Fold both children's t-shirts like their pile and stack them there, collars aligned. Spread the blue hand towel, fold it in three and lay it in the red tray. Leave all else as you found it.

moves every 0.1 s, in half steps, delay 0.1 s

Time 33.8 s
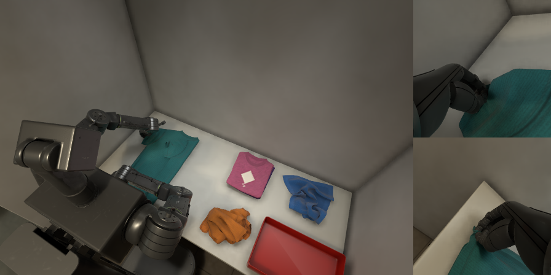C552 R381766379499600500413499549000t514539601i519549605m504548604r490546602l477547592e469716336 L407766462500600500575500434000t513457599i518453604m503453603r489453602l477452592e376679409

Rt504524486i498481492m500492496r500499500l500499500 L501500497t502490495r500502500l500502500
Rt504524485i499480491m500491496r500499500l500499500 Lt503482489i499515493m501506497r500502500
Lt504480488i498516493
R502502496t504524485r500498500l500499500 Lm501506497
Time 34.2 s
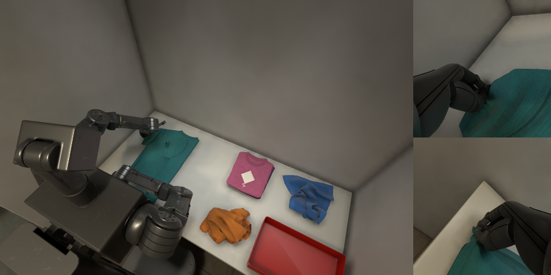C552 R381766379499600500413499549000t513540601i519548605m503547604r490544602l476545592e469716336 L407767462500600500575500434000t513455599i521457603m504455603r489456603l476454592e376679409

Ri498480491 L501498497i496508496m500505498r500501500l501501500
Rt505524485 Lt502492495i497505498m500505499r500502500l501502500
Rm501491496l500499500
Ll500502500
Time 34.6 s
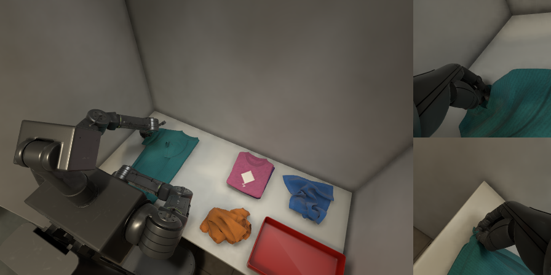C552 R381766379499600500413499549000t513540601i518548605m503547605r490542602l476544592e469716336 L407767462500600500575500434000t514445594i520463601m504459602r489457603l477455592e377679409

Rt505524485r500499500 Lt503492495i497507497m500504498r500501500
hold
Ri498479490 Li498509495l500501500
Rl501499500 Lt505492494i499510494m501504498r500501500
Rt505525484m501490495
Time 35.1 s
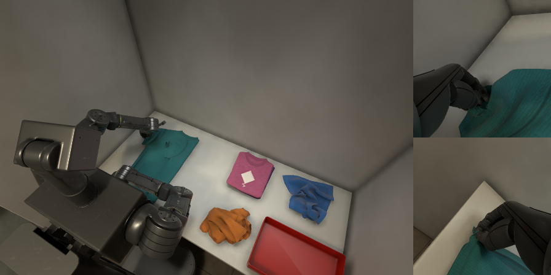C552 R381766379499600500413499549000t513541601i518548606m503547605r490542603l476544592e469716336 L407767462500600500575500434000t511445594i517463601m503459602r489459603l477458592e376679409

hold
Li499508496
hold
hold
Lm501505498
hold
Lt504492495
hold
hold
hold
Li499509495
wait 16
R503500498 L502492496
R503498498 L504484495499500498500
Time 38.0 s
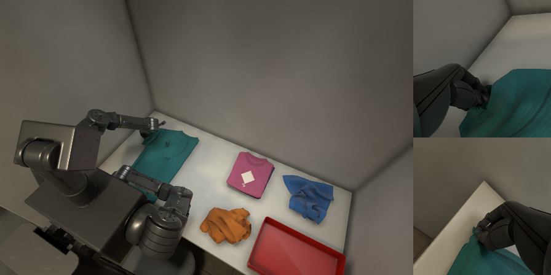C552 R381766379499600500413499549000t513541601i519548606m502547605r490542603l477543592e469716336 L407767462500600500575500434000t513444594i517463602m504459603r489460603l477458592e376679409

R505492497 L508472495498502497500
R507486496 L510466494497502495500
R507482496r500499500 L513460494496502493500
R507480496 L512460493494502494500
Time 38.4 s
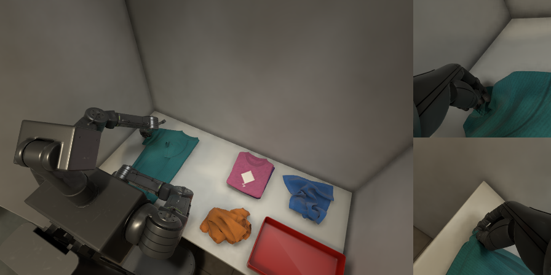C552 R382765378500600500413500549000t513542601i519548606m502547605r490542602l477543592e470716336 L409763462501600499575498434000t513444594i517463602m504459603r489460603l477458592e375676409

R505482497 L512464493495502496500
R504486495 L508472495
R502492496 L506484494498500497500
L502492496499500498500
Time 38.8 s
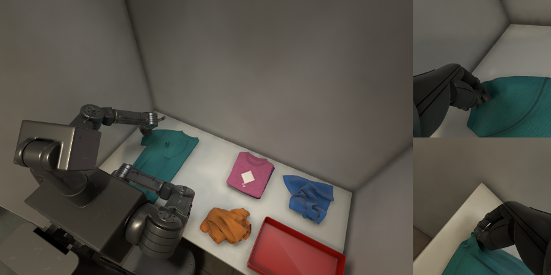C552 R383762378500600500413499549000t513542601i519548606m502547605r490541603l477543592e472715336 L410757461504600496574494433000t513444594i517463602m504459603r489460603l477458592e372673410

L501496497t503495497i500507496m500504498r500498500l500498500
Lt501502502i500503498m500502499
Lt501509507i502499500m500499500
Lt500517510i503494501m500497501
